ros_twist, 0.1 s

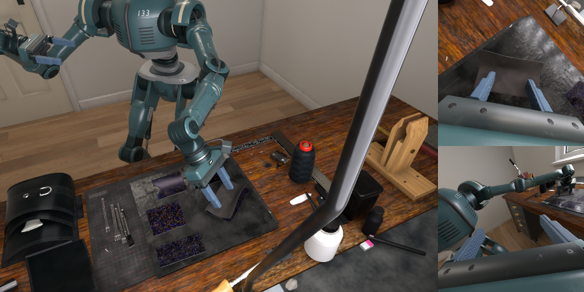R 393 -89 259, -34 93 -17, 94 33 -10, 110. L 609 550 29, 6 50 -86, 99 -13 0, 62. Camera 1104 742 649, -71 -28 -64, -36 93 -2

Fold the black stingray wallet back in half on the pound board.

right_twist: {linear: {x: 0.000, y: 0.000, z: 0.000}, angular: {x: 0.00, y: 0.00, z: 0.00}}
right_gripper: {position: 0.110}
left_twist: {linear: {x: -0.006, y: -0.023, z: 0.061}, angular: {x: -0.15, y: 0.04, z: 0.01}}
left_gripper: {position: 0.062}
